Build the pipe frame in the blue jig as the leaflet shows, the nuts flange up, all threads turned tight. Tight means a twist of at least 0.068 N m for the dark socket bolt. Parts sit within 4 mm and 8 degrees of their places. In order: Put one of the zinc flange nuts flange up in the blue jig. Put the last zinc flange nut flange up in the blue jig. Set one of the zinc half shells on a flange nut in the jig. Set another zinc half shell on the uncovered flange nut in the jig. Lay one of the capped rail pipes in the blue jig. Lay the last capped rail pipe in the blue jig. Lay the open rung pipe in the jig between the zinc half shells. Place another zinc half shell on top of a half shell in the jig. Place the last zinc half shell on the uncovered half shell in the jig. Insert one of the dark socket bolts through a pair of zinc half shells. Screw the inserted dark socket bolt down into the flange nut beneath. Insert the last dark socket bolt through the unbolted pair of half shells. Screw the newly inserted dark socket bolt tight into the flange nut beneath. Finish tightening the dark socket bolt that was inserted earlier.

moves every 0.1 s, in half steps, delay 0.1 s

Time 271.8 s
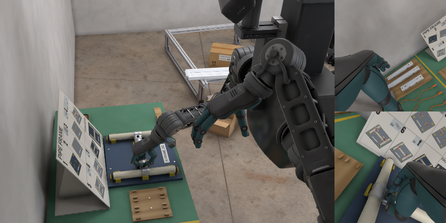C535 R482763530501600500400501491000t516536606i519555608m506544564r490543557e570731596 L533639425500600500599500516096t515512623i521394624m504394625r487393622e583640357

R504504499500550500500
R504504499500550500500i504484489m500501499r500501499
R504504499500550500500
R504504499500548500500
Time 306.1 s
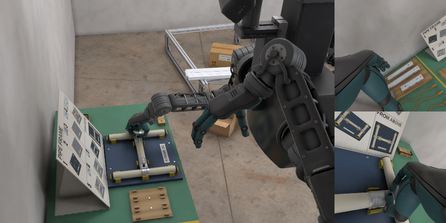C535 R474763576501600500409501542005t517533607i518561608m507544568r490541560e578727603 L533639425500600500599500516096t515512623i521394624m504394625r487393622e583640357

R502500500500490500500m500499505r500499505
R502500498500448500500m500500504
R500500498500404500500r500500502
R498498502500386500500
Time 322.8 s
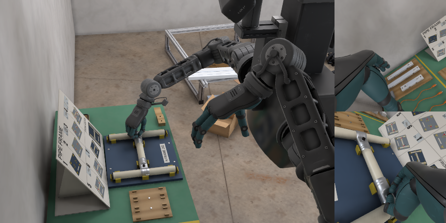C535 R473763575500600501436501423000t517534606i519554608m506544574r490540566e563687633 L533639425500600500599500516096t515512623i521394624m504394625r487393622e583640357

Rt501505499i501497498m500500497
Rt500504499r500500498
Ri500495498m500500498r500500498
Rt500505498i500494497m500500498
hold
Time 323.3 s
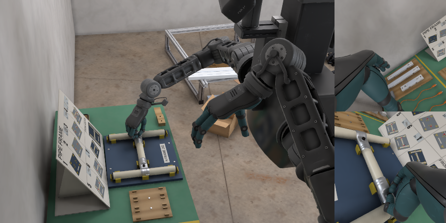C535 R473763575500600501436501423000t517535606i519555608m506544570r490541562e563687633 L533639425500600500599500516096t515512623i521394624m504394625r487393622e583640357

Rt501506497i501493496m500500498r500501498
hold
Rt501508496i502492496
hold
Rt501509496i502491495m500500499r500500499
R502502500500504500500
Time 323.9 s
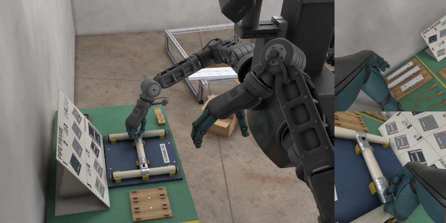C535 R473763575500600501436501424000t518535606i520555608m507544568r490542560e563687633 L533639425500600500599500516096t515512623i521394624m504394625r487393622e583640357

R504504499500522500500t501510495i501490494m500500498r500500499
R504504499500540500500
R506504499500552500500t501512494i500489494r500501499
R506504497500554500500
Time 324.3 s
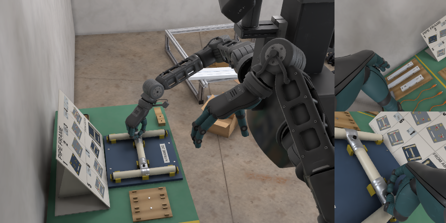C535 R473763575500600501420501440000t517536606i522554607m507544566r490542559e565686634 L533639425500600500599500516096t515512623i521394624m504394625r487393622e583640357

R504504499500556500500t503512493i499488493m500501499r500500499
R502504502500556500500
R502504502500558500500t505514492i503487491m500501499r500500499
R502504502500554500500
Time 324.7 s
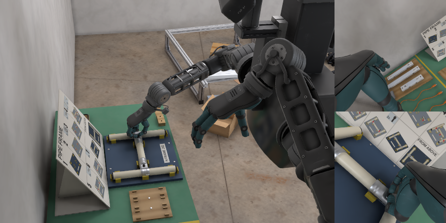C535 R473763576501600500402501480000t515536606i519555608m507545565r490542558e572698629 L533639425500600500599500516096t515512623i521394624m504394625r487393622e583640357

R502504502500536500500t505515491i503486490m500500499r500501499
R502504502500516500500
Rt505516490i503485489m500500498r500501499
hold
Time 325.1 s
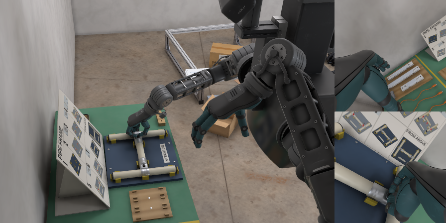C535 R473763576501600500400501491000t515536606i519555608m507545564r490543557e575704625 L533639425500600500599500516096t515512623i521394624m504394625r487393622e583640357

hold
hold
R502504502500504500500
R502504502500520500500
R502504502500538500500
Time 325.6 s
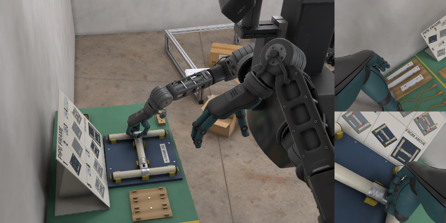C535 R473763576500600500400500499000t516536606i520555608m507545563r490543557e575706624 L533639425500600500599500516096t515512623i521394624m504394625r487393622e583640357

R502504502502550500500
R502504502502552500500
R502504502500552500500
R502504502500548500500e493542459
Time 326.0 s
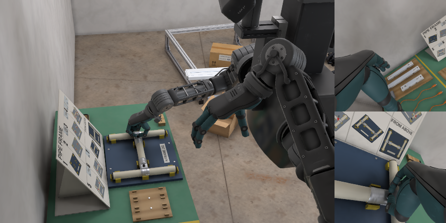C535 R473763576500600500404500529000t515536606i520555608m507545563r490543557e576717615 L533639425500600500599500516096t515512623i521394624m504394625r487393622e583640357

R502504502500532500500
Rt507517491i502485490r500500499
R503504504500504500500
hold
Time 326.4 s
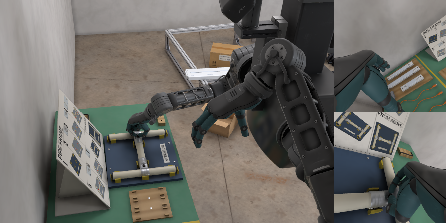C535 R473763576500600500409500542000t514536606i520555608m507545563r490543556e575720612 L533639425500600500599500516096t515512623i521394624m504394625r487393622e583640357

Rt508517490
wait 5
R500500502500500500500t509517490
hold
hold
hold
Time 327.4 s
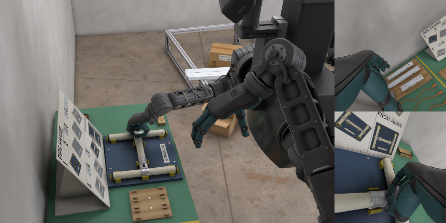C535 R473763576500600500409500541000t516535606i520555608m507545563r490543556e575720612 L533639425500600500599500516096t515512623i521394624m504394625r487393622e583640357

R500500500500500500500
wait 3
Rt505514493i502488492
Rt502505498i500496498
Rt500499500i500501500
Rt500497500i500503500
Rt500495500i500505500
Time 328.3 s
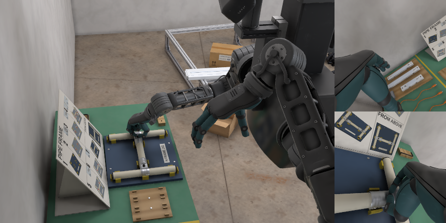C535 R473763576500600500409500541001t517534606i519556608m507545563r490543556e575720612 L533639425500600500599500516096t515512623i521394624m504394625r487393622e583640357

Rt500497500i500506500m500499503r500499502
Rt501500500m500500506r500499505
Ri499502499m500500506r500499505
Rt500501500m500500506r500499505
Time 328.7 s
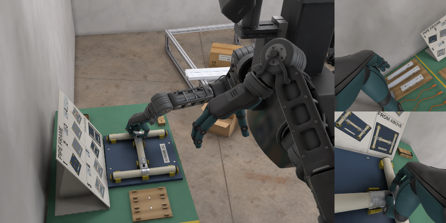C535 R473763576500600500409500541006t517532606i519561608m507544567r490542559e575720612 L533639425500600500599500516096t515512623i521394624m504394625r487393622e583640357

R502500502i499500500m500499505r500499505
R502500502500502498500m500500502r500499504
R502500502m500500502r500499503
Rm500500502
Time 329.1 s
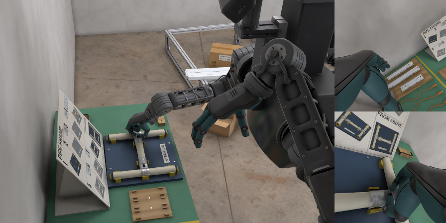C535 R474763576501600500409501542006t517532606i518562608m507544572r490541565e575720612 L533639425500600500599500516096t515512623i521394624m504394625r487393622e583640357

hold
hold
R500482500t499488500i498512499
R500462500t497481506i497522508
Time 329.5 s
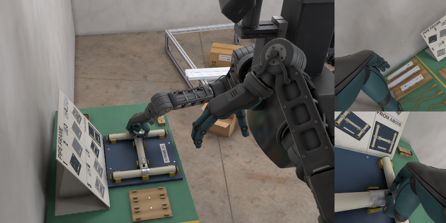C535 R474762576501600500409501542010t517530607i517565608m507544574r490540566e575720612 L533639425500600500599500516096t515512623i521394624m504394625r487393622e583640357

R498436502t497483508
R498420502t498488507i499511506
R499406504t498494503
R502408512502498500500t499496501
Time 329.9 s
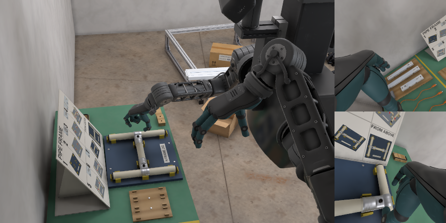C535 R474745577501600500409501542039t514510615i515584616m507544574r490540566e572718614 L533639425500600500599500516096t515512623i521394624m504394625r487393622e583640357

R511424537502486500500t500499501
R519444564500472500500t502499501
R528472588500460498500
R532490602500456500500t501500500
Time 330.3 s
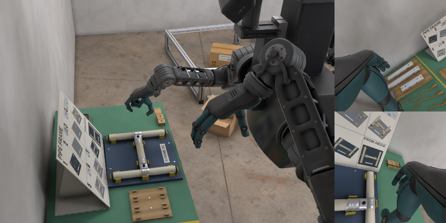C535 R477735588501600500403501526040t515509616i515584616m507544574r490540566e579711620 L533639425500600500599500516096t515512623i521394624m504394625r487393622e583640357

R532500610500454500500
R532502612500454500500
R533500614500452502500
R532500612500452502500
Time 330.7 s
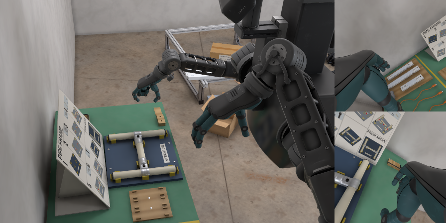C535 R485735613500600500401500489039t515509616i515584616m507544574r490540566e595705621 L533639425500600500599500516096t515512623i521394624m504394625r487393622e583640357

R527500597500454502500
R522504577500458500500
R516508554502474500500
R511514537
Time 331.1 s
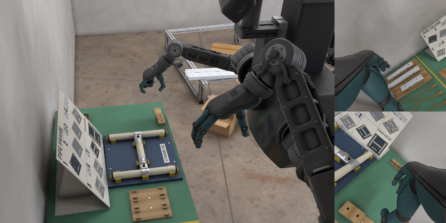C535 R489735627499600500406500467039t515509616i515584616m507544574r490540566e598703623 L533639425500600500599500516096t515512623i521394624m504394625r487393622e583640357

R505510517
hold
R500500500500498500500
hold
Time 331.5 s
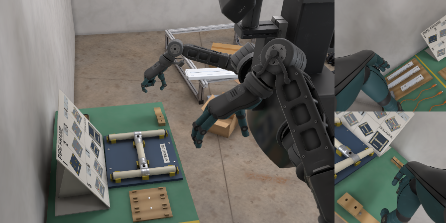C535 R490737629499600501406500466039t515509616i515584616m507544574r490540566e598703622 L533639425500600500599500516096t515512623i521394624m504394625r487393622e583640357

hold
hold
hold
hold
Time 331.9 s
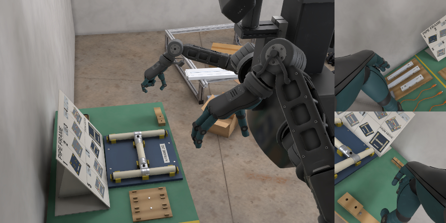C535 R490737629500600501406500466039t515509616i515584616m507544574r490540566e598703622 L533639425500600500599500516096t515512623i521394624m504394625r487393622e583640357

hold
hold
hold
hold
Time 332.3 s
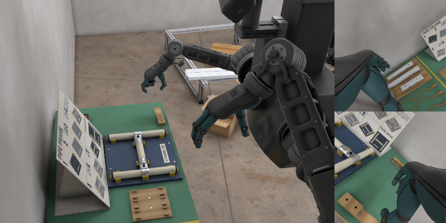C535 R490737629500600501406500466039t515509616i515584616m507544574r490540566e598703622 L533639425500600500599500516096t515512623i521394624m504394625r487393622e583640357

done
